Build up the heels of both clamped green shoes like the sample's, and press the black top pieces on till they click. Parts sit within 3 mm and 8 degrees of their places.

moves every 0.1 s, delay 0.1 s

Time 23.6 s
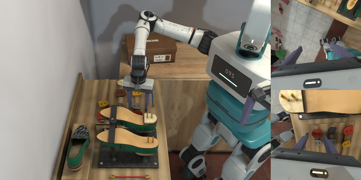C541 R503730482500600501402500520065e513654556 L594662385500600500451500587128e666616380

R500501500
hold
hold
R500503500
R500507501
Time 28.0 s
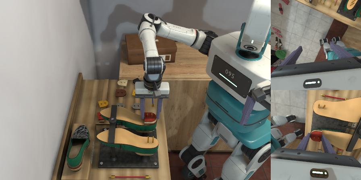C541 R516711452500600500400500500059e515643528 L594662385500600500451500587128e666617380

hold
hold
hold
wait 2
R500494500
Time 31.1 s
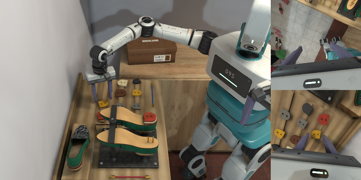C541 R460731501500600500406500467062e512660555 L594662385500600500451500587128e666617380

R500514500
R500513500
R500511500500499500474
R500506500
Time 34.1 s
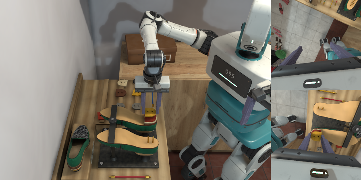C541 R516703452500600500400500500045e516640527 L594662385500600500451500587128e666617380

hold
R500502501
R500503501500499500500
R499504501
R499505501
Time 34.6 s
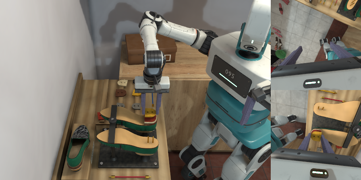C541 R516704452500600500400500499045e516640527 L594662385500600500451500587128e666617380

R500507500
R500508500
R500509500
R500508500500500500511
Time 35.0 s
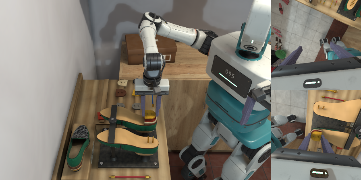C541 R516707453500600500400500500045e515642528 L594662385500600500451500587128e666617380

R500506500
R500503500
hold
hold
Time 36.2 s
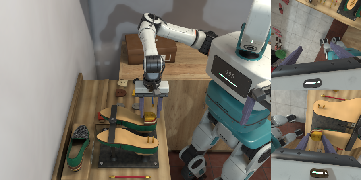C541 R515709453500600500400500499056e515643528 L594662385500600500451500587128e666617380

R504485525500533500500
R504490530500543500500e505486530
R503496530500547500500
R501501528500549500500
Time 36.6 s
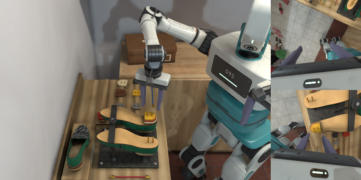C541 R517703462500600500409500542056e516638537 L594662385500600500451500587128e666617380

R500504527501550500500
R497506525501550499500
R495508523500549499500e506497522
R494511521500549500500e507496519
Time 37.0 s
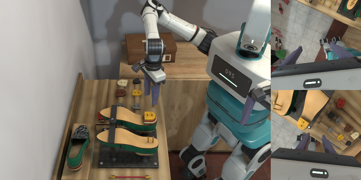C541 R517704474500600500464500593056e518636549 L594662385500600500451500587128e666617380

R492513519500550500500e505499516
R490514517500550500500e504501514
R489515517500549500503e503502512
R488517516501549500500e502502510
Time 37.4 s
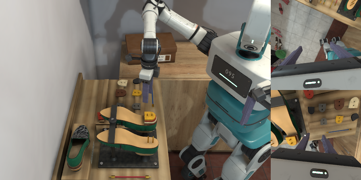C541 R514709482500600500530500595056e521635558 L594662385500600500451500587128e666617380

R487518516500549500500e502503510
R487520516500548500500e502503510
R486521515500546500500
R486522514500539500500
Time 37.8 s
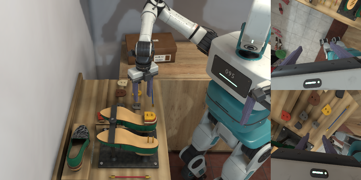C541 R507718490500600500591500541059e522637563 L594662385500600500451500587128e666616380

R488522514500530500500
R491520511500516500500
R494517507e496515505
R497511503e496513503
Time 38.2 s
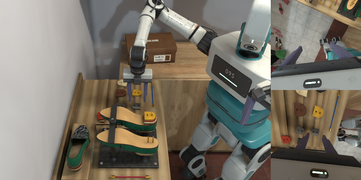C541 R503727495500600500600500497059e521640566 L594662385500600500451500587128e666616380

R498505501
hold
hold
hold
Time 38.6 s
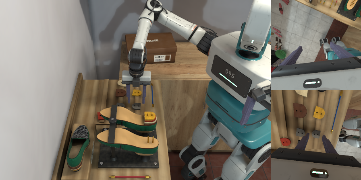C541 R501731497500600500600500497059e520644567 L594662385500600500451500587128e666617380

R500503500
R500507500500501500500
R500512500
R500515500e496509499
R500513500e496512500
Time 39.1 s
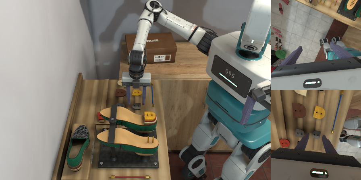C541 R501733497500600500600500496059e520645566 L594662385500600500451500587128e666617380

R500510500500500500474e497510500
R499506500
R500503500
R500501500
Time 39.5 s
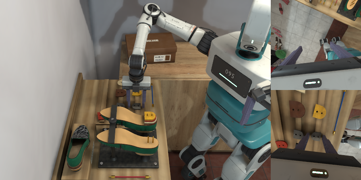C541 R501739497500600500600500496059e518649566 L594662385500600500451500587128e666617380

hold
hold
hold
hold
R500495500
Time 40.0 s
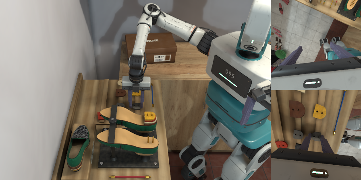C541 R501739497500600500600500496042e518649566 L594662385500600500451500587128e666617380

R500489499500498500500
R503481493500486500500
R505474487500472500500
R506473484501462500500
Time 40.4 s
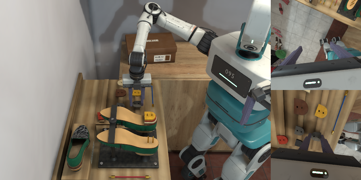C541 R502734495500600500600500505042e519647566 L594662385500600500451500587128e666617380

R506475482500455500500
R507478482500452500500e498492487
R506480484500451500500e498492487
R506481484500451500500e498495488
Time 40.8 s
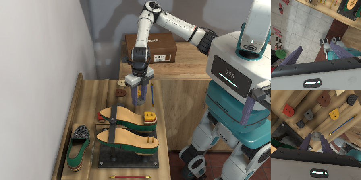C541 R505722487500600500569500572042e518644561 L594662385500600500451500587128e666617380

R506483484500451500500e498496487
R506483484500451500500
R506483483500451500500
R506484483500451500500
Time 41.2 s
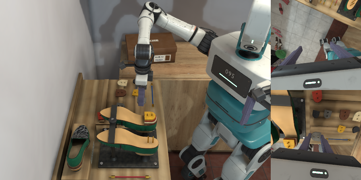C541 R507714481500600501510499600042e517642555 L594662385500600500451500587128e666617380

R506484483500451500500
R506484481500451500500
R507485480500451500500e499496482
R507486478500452500500e499496479
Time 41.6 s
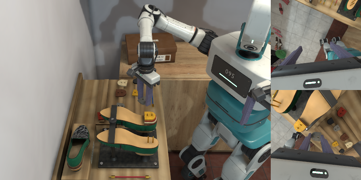C541 R510707473500600501439499579042e516642547 L594662385500600500451500587128e666617380

R507486476499453500500e499498477
R507490474500457499500
R506495472500463500500
R506502474500478500500
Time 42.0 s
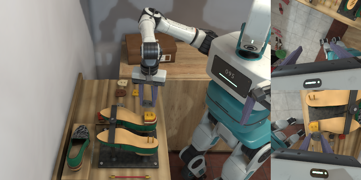C541 R513701461500600501401500513042e515640537 L594662385500600500451500587128e666617380

R505506478
R503505487499499500500
R501503494
hold
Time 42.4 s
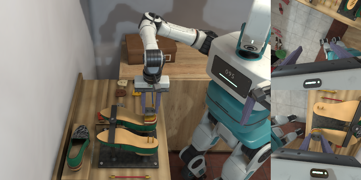C541 R515703453500600500400500500042e515642527 L594662385500600500451500587128e666617380

hold
hold
R500502500
R499503500
R499505500
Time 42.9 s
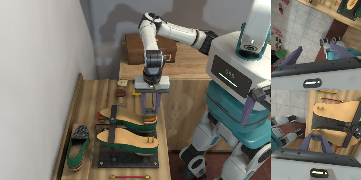C541 R515704452500600500400500500042e515642527 L594662385500600500451500587128e666617380

R500506500
R500507500
R500508500500500500511
R500506500
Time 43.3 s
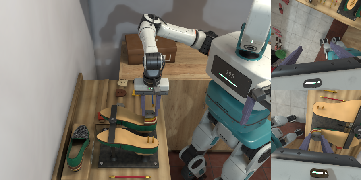C541 R515706452500600500400500500042e515643527 L594662385500600500451500587128e666617380

R500503500
hold
hold
hold
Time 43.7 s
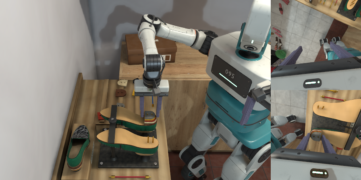C541 R515708452500600500400500500053e514644527 L594662385500600500451500587128e666617380

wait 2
R500495501
R499489504
R493485518500502500500
R487486534500503500500
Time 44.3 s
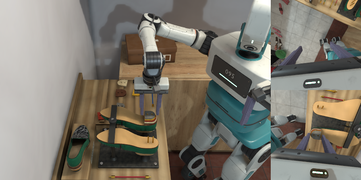C541 R515704454500600500400500500053e515643528 L594662385500600500451500587128e666617380

R479496543500504500500e499501540
R472508543500505500500e500506540
R467520536501506500500
R464528528501506500503
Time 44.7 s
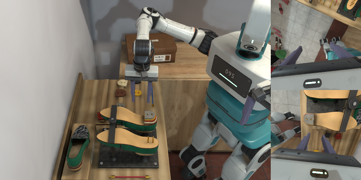C541 R504705472500600499400500508053e514644545 L594662385500600500451500587128e666617380

R464534519500506500500
R465537512500505500500
R470535506500504500500
R477531502
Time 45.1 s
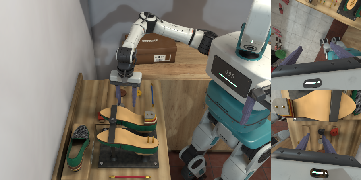C541 R488720480501600500401501516056e513652551 L594662385500600500451500587128e666617380

R485524500500501501500
R491517499
R495510499
R499505500
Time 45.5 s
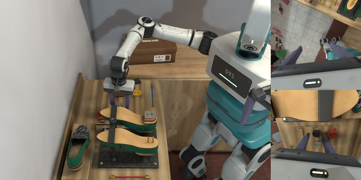C541 R483729480500600500402500518056e511657549 L594662385500600500451500587128e666617380

hold
hold
R500500499
hold
R500500500
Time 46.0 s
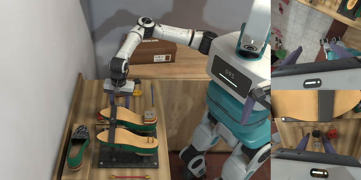C541 R482731480500600500402500518056e511658549 L594662385500600500451500587128e666617380

hold
R500502500
R500505499
R500509499
R500513500
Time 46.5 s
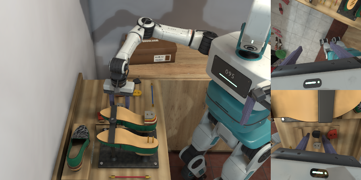C541 R482732479500600500402500517056e511658549 L594662385500600500451500587128e666617380

R500515500
R500513500
R500508500500500500474
R500504500
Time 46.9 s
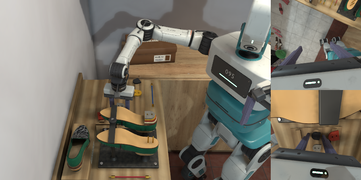C541 R482737479500600500402500518056e511661548 L594662385500600500451500587128e666617380

hold
R500501500
hold
R500500500
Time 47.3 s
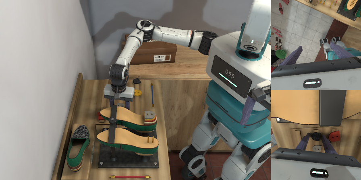C541 R482739479500600500402500518056e510661548 L594662385500600500451500587128e666617380

hold
hold
hold
hold
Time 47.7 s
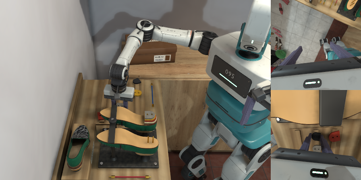C541 R482739479500600500402500518038e510661548 L594662385500600500451500587128e666617380

R500495500500500500490e501493500
R501489500500500500490e501491500
R509476499500499500500
R518464499500498500500
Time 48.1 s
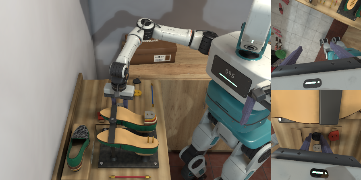C541 R482736479500600500402500517037e511659548 L594662385500600500451500587128e666616380

R526457497500496500500
R531455493501495500500
R533456488501495499500
R533458483500494499500
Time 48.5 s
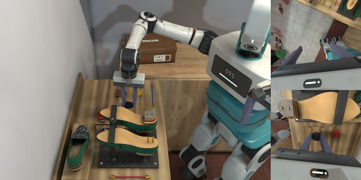C541 R495716477499600500401499511037e513652550 L594662385500600500451500587128e666616380

R533463476500494499500
R532470469501495500500e505478471
R526483463500496500500
R520495462500496500500
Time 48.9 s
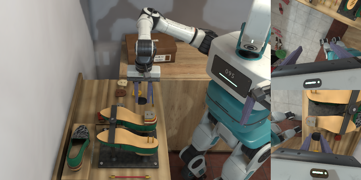C541 R509701465499600501400499503037e514643541 L594662385500600500451500587128e666616380

R513504469
R508508478
R504507488
R502503495
